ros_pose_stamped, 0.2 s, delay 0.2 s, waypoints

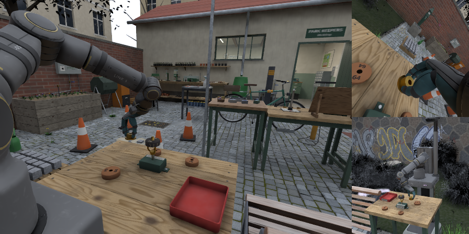R 522 108 122, 0 1 -100, 23 97 1, 23, tips 12 22 104, 19 57 105, 3 59 105. Base. Camera 0 -298 361, 90 36 -25, 38 -92 2
pose: {position: {x: 0.5217, y: 0.1084, z: 0.1218}, orientation: {x: 0.116, y: 0.993, z: 0.006, w: 0.001}}
gripper: {position: 0.0229}
thumb: {thumb_x: 0.0119, thumb_y: 0.0223, thumb_z: 0.1040}
index: {index_x: 0.0187, index_y: 0.0567, index_z: 0.1051}
middle: {middle_x: 0.0034, middle_y: 0.0589, middle_z: 0.1051}
base: {forward: 0.0000, left: 0.0000, turn_left: 0.000}

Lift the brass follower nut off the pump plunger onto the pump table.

pose: {position: {x: 0.5197, y: 0.1460, z: 0.0359}, orientation: {x: 0.360, y: 0.933, z: 0.003, w: 0.000}}
gripper: {position: 0.0081}
thumb: {thumb_x: 0.0149, thumb_y: 0.0363, thumb_z: 0.1000}
index: {index_x: 0.0171, index_y: 0.0479, index_z: 0.1028}
middle: {middle_x: 0.0036, middle_y: 0.0540, middle_z: 0.1035}
base: {forward: 0.0005, left: 0.0004, turn_left: 0.000}
